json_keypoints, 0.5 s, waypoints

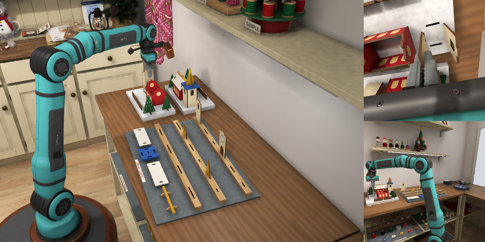R 730 209 137, 0 0 -100, 27 96 -1, 3. Base. Camera -140 -1181 893, 51 66 -54, 78 -62 -2
{"arm": {"points": [730.2, 209.4, 257.1, 726.7, 197.5, 137.2, 733.0, 220.0, 137.1]}, "base": [0.0, 0.0, 0.000]}

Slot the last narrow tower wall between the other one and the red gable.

{"arm": {"points": [729.6, 209.1, 244.0, 726.5, 198.7, 124.0, 732.0, 218.3, 123.9]}, "base": [-0.2, -0.1, 0.000]}
